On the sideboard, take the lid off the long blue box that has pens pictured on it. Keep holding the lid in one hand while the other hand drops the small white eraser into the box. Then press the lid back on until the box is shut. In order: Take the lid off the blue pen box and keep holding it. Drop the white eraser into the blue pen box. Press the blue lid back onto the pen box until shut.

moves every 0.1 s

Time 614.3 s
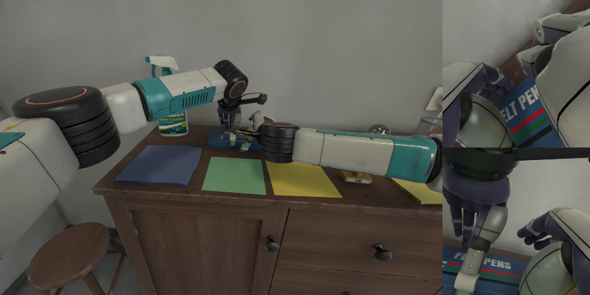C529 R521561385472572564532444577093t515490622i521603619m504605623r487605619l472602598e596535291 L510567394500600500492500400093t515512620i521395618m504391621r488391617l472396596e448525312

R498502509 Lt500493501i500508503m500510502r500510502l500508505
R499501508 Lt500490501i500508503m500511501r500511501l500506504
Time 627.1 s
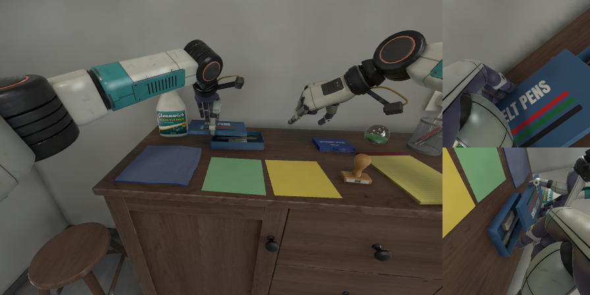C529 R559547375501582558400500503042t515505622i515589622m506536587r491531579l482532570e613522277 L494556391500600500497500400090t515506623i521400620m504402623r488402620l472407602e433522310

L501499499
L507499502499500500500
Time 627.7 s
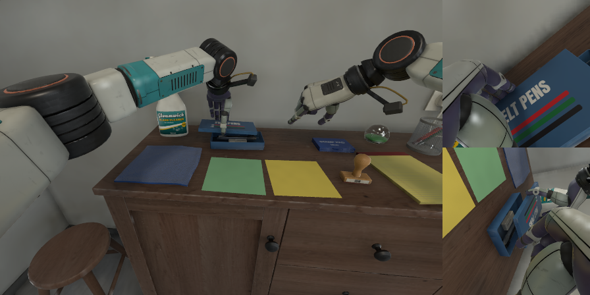C529 R559547375502582558400500503042t515505622i515589622m506536587r491531579l482532570e613522277 L503557394499600494495494400090t515506622i521400620m504402623r488402620l472407602e448521312

L525506508496502500500
L515510505
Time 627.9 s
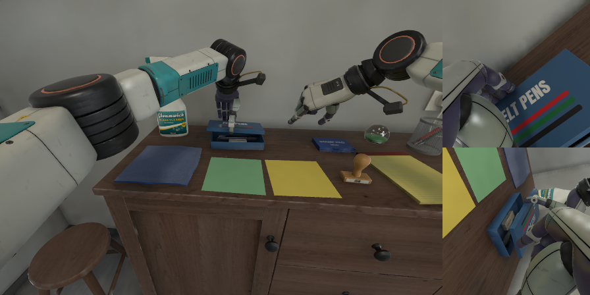C529 R559546375502582558400500503042t515505622i515589622m506536587r491531579l482532570e613521277 L509558396499599490493490401090t515506622i521400620m504402623r488402620l472407602e458522312

L506511501
L500511500
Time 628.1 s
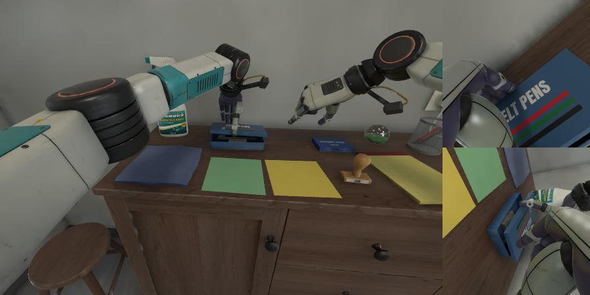C529 R559546375502582558400500503042t515505622i515589622m506536587r491531579l482532570e613522277 L511561396499599490493490401090t515506622i521400620m504402623r488402620l472407602e460523312

L499509500
L497505500500500499500
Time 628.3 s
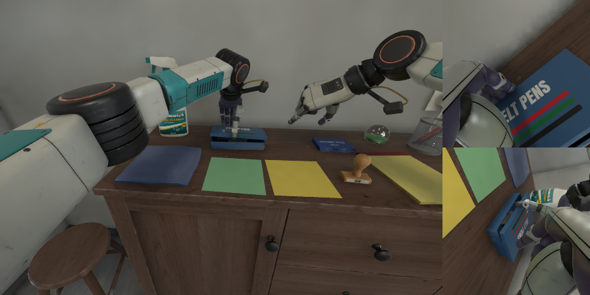C529 R559546375501582558400500503042t515505622i515589622m506536587r491531579l482532570e613522277 L511563396499599490493490401090t515506622i521400620m504402623r488402620l472407602e459524312

L494502499500500498500e490499502
L494502499500499496500
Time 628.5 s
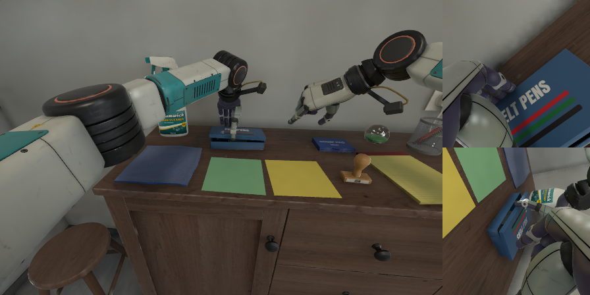C529 R559546375501582557400500503042t515505622i515589622m506536587r491531579l482532570e613522277 L510564396500599490493490401090t515506622i521400620m504402623r488402620l472407602e457524312

L497503498500499495500
L499502495
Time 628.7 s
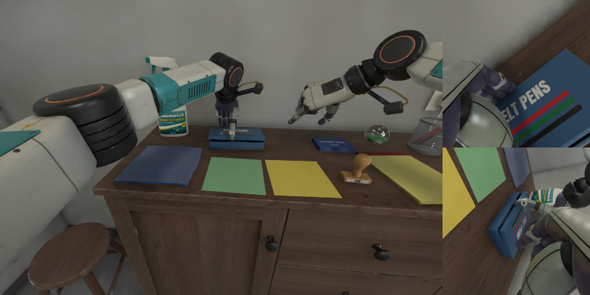C529 R559546375501582557400500503042t515505622i515589622m506536587r491531579l482532570e613522276 L509564396504599490493490401090t515506622i521400620m504402623r488402620l472407602e454525312

L499501493502500499500
L500501494504500500500
